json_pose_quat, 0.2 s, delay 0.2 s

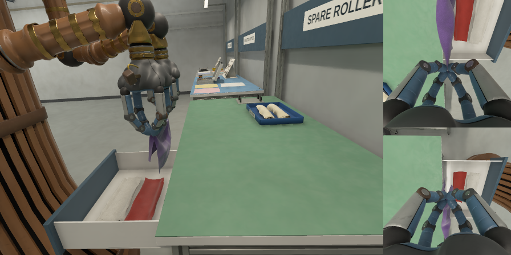R 506 -120 1005, -1 -6 -100, -72 69 -4, 4, tips 0 -12 176, 10 -1 174, 2 11 175, -13 0 176. L 502 119 1002, 0 5 -100, -70 -72 -4, 4, tips 0 14 176, 12 0 175, 1 -9 173, -10 1 174. Base. Camera 660 -610 1186, -9 93 -34, 100 7 -7
{"right": {"position": [0.506, -0.120, 1.005], "rotation": [0.014, 0.393, -0.919, 0.025], "gripper": 0.004, "thumb": [0.000, -0.012, 0.176], "index": [0.010, -0.001, 0.174], "middle": [0.002, 0.011, 0.175], "ring": [-0.013, 0.000, 0.176]}, "left": {"position": [0.502, 0.119, 1.002], "rotation": [0.024, -0.927, 0.375, 0.009], "gripper": 0.004, "thumb": [0.000, 0.014, 0.176], "index": [0.012, 0.000, 0.175], "middle": [0.001, -0.009, 0.173], "ring": [-0.010, 0.001, 0.174]}, "base": [0.000, 0.000, 0.000]}

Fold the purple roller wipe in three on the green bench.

{"right": {"position": [0.500, -0.121, 0.963], "rotation": [0.013, 0.393, -0.919, 0.025], "gripper": 0.000, "thumb": [0.000, -0.006, 0.172], "index": [0.001, 0.000, 0.168], "middle": [0.000, 0.000, 0.168], "ring": [0.000, 0.000, 0.168]}, "left": {"position": [0.497, 0.119, 0.962], "gripper": 0.000, "thumb": [0.000, 0.007, 0.172], "index": [0.003, 0.000, 0.169], "middle": [0.000, -0.001, 0.169], "ring": [-0.001, 0.000, 0.169]}}
